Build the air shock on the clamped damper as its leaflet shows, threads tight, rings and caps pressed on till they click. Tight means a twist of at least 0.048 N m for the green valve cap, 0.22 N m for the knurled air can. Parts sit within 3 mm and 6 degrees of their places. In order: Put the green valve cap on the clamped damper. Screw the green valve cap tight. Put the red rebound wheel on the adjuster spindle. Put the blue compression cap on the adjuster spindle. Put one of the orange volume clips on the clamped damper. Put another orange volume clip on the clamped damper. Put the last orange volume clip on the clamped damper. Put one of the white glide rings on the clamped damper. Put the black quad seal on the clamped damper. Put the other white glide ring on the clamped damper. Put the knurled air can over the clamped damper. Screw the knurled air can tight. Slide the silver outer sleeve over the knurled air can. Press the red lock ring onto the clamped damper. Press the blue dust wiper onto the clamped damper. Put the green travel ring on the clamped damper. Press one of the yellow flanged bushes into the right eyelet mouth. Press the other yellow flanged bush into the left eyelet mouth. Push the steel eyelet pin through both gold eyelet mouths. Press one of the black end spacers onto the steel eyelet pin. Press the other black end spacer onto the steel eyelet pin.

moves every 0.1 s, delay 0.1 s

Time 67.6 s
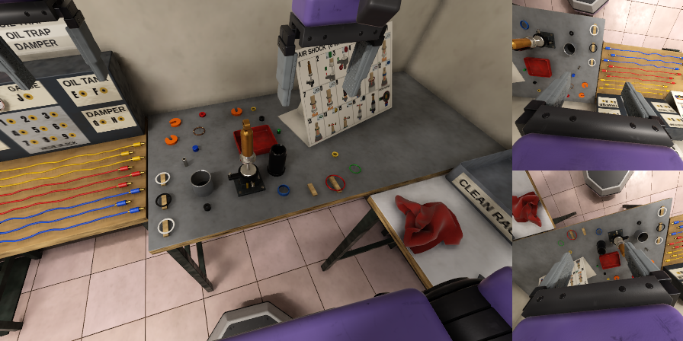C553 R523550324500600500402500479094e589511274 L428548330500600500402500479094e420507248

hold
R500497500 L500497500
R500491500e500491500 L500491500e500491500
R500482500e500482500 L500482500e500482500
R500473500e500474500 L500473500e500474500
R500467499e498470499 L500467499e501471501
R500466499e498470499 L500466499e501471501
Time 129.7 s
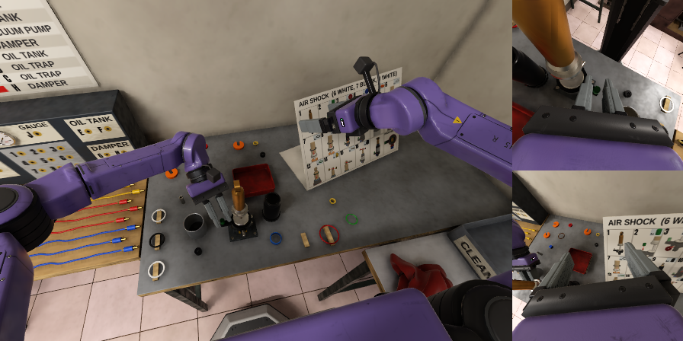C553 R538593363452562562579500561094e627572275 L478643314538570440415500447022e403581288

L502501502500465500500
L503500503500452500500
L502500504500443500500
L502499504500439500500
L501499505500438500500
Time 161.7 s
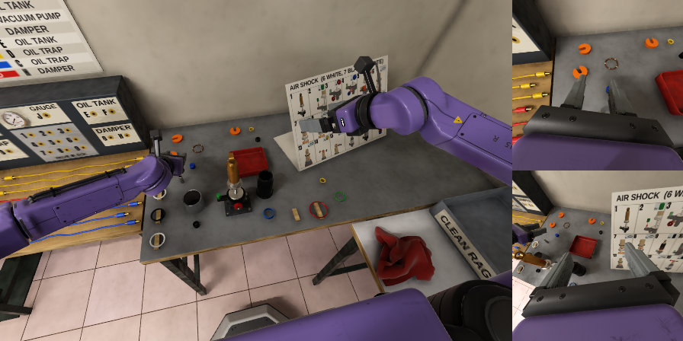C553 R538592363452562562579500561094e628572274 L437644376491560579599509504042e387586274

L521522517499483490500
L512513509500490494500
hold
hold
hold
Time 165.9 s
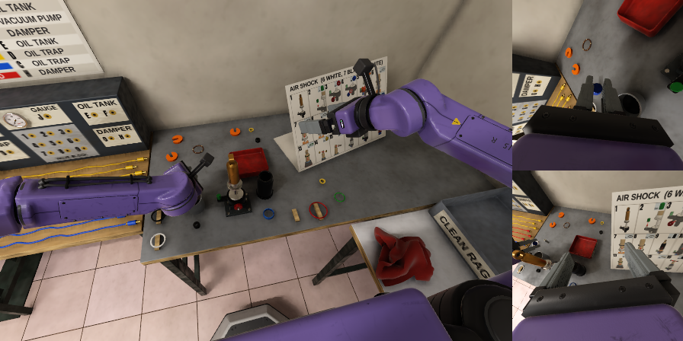C553 R538593363452562562579500561094e628572274 L452635347487569572534571438019e391560277

L521485459488537537500
L528493465488537536500
L535500470488538535500e539468513
L540506473488538535500e547474517
L543510475489539534500
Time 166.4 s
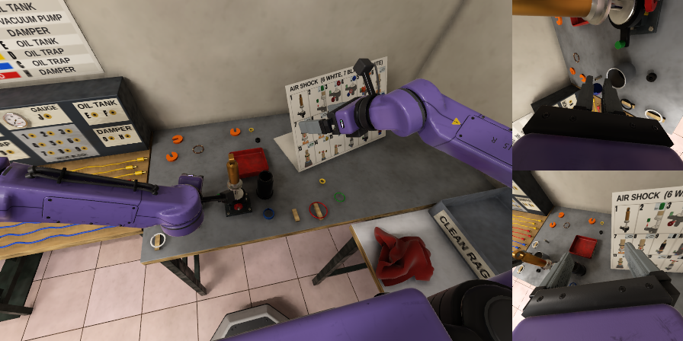C553 R538593363452562562579500561094e628572275 L461631334487573568471562428019e403544280

L545511476489539534500
L546512477489539533500
L545512477489539532500
L544513479490538530500
L537514483491533526500
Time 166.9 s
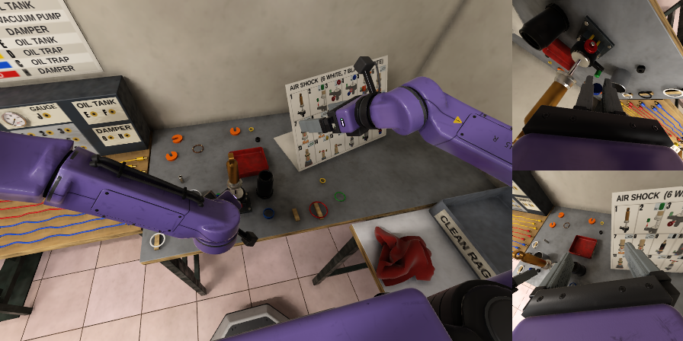C553 R538593363452562562579500561094e627572275 L479635324488577563415525453019e426537286

L529515488493527521500
L519514494495518513500
L510511498497510507500
L503507501
hold
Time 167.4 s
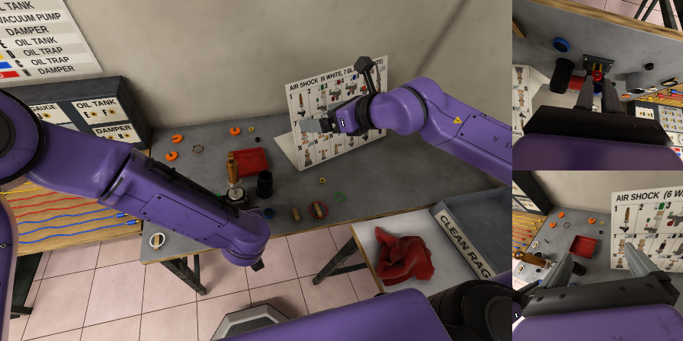C553 R538593363452562562579500561094e627572275 L489641321488579561402501480019e437537287

hold
L500500500
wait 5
L500503500
L500506500
L499512500
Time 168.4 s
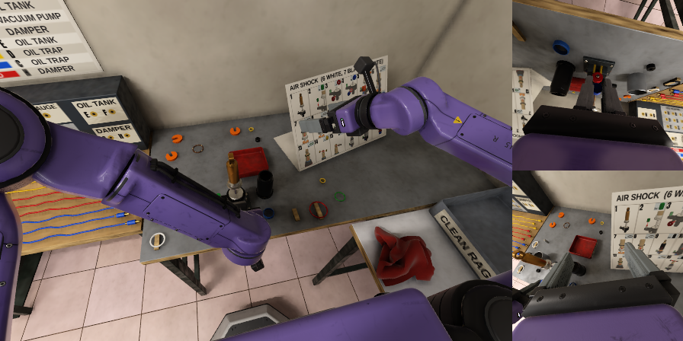C553 R538593363452562562579500561094e628572275 L489642321488579561402500481019e438538288

L499517500
L499521501
L499521503
L498517504
L499512506
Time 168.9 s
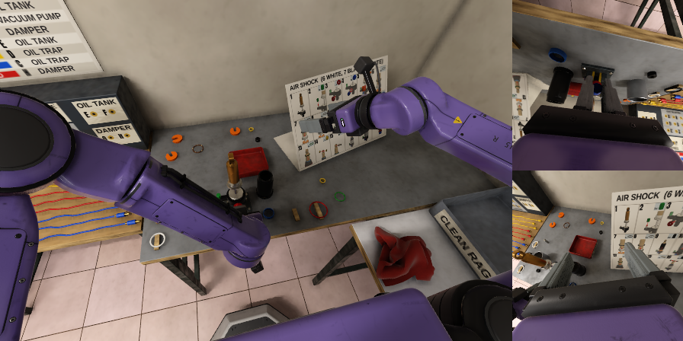C553 R538593363452562562579500561094e628572274 L489649322488579560402500481019e440543290

L499506506
L499503504
hold
hold
L500500501
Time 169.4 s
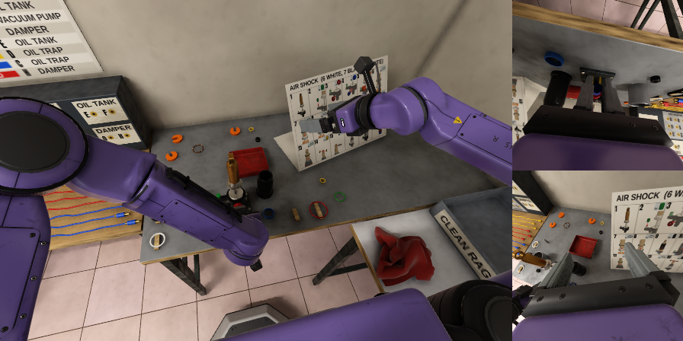C553 R538593363452562562579500561094e628572274 L488651323488579560402500481019e440544291

hold
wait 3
L499499501
L499499502
L499499503
L499500505
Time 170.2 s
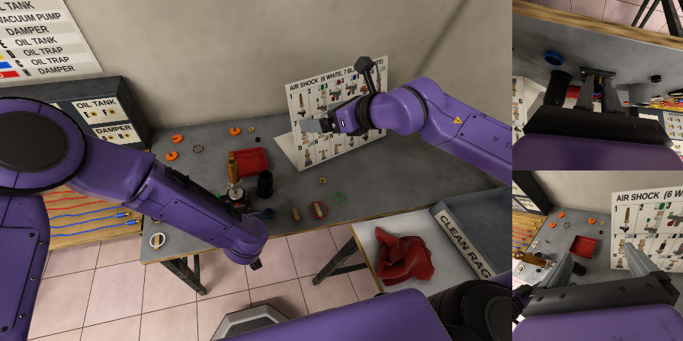C553 R538593363452562562579500561094e628572274 L488651324488579560402500481019e440544291

L499500506499501500500
L498500506
L498499506
L499499505500500500500
L499499505
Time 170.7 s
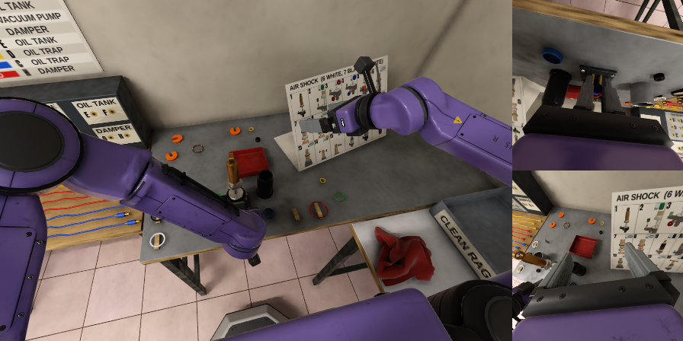C553 R538592363452562562579500561094e628572275 L488651326489580559402500482019e438544291

hold
L500500501500500500500
hold
L500500501501500500500
hold
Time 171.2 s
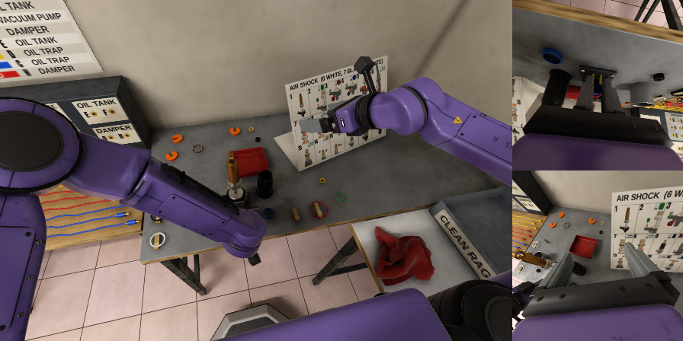C553 R538593363452562562579500561094e628572275 L488651326489580559402500481019e439544291

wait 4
L499500502
L499500503
L499500505501500500500
L498500506
L498499508502499500500
L498499509
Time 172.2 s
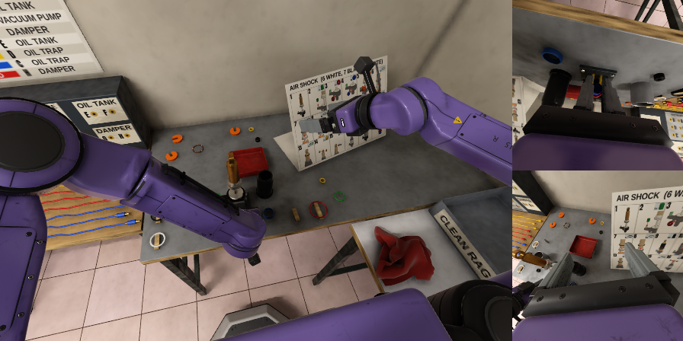C552 R538592363452561562579500561094e627572275 L488651327489579560402500482019e438544291

hold
L498499508
hold
hold
L500501501500500500500
hold
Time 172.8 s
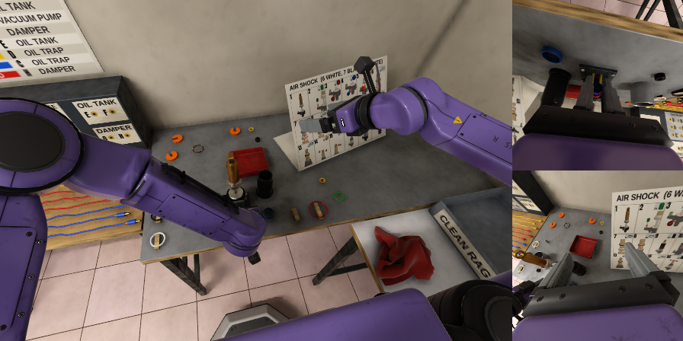C552 R538592363452561562579500561094e627572275 L488651327489579560402500481019e438544291

hold
hold
L500500500
hold
hold
hold
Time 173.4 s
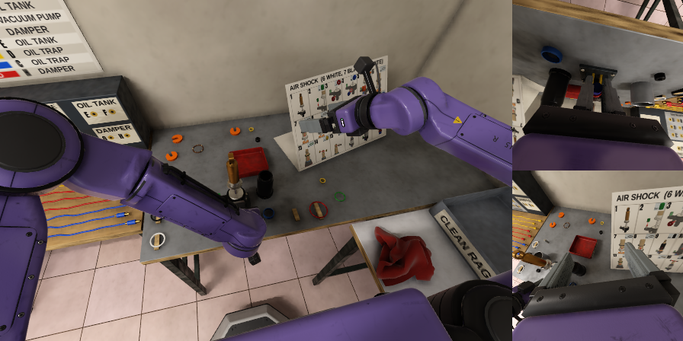C553 R538593363452562562579500561094e628572274 L488651326489579560402500481019e439544291

L500500500500500500515
L500500500500500500508
hold
hold
hold
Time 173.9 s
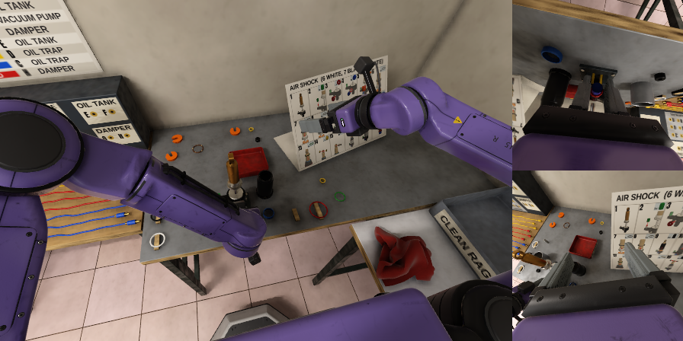C553 R538593363452562562579500561094e628572274 L488651326489579560402500481027e439544291

hold
L500499500501500500500
L500497499
L501495491
L503493481501499500500
L503491474501498499500
L500489474502495496500
